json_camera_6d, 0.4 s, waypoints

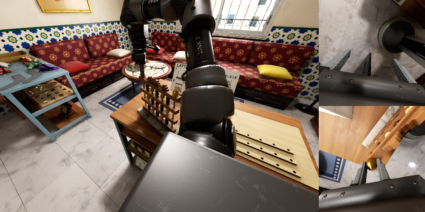R -94 -182 647, 0 77 64, 7 64 -77, 27. L -329 284 228, 0 77 64, 96 17 -20, 110. Base. Head -62 40. Camera 1339, 0 -77 -64
{"right": {"position": [-0.094, -0.182, 0.647], "rotation": [0.997, -0.046, 0.056, 0.072, 0.638, -0.766], "gripper": 0.027}, "left": {"position": [-0.329, 0.284, 0.228], "rotation": [0.267, -0.620, 0.738, 0.964, 0.171, -0.205], "gripper": 0.110}, "base": [0.000, 0.000, 0.000], "head": [-1.077, 0.696]}

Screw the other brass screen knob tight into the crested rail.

{"right": {"position": [-0.094, -0.182, 0.648], "rotation": [0.998, -0.037, 0.044, 0.057, 0.642, -0.765], "gripper": 0.044}, "left": {"position": [-0.328, 0.285, 0.228], "rotation": [0.267, -0.620, 0.738, 0.964, 0.171, -0.205], "gripper": 0.110}, "base": [0.000, 0.000, 0.000], "head": [-1.076, 0.697]}
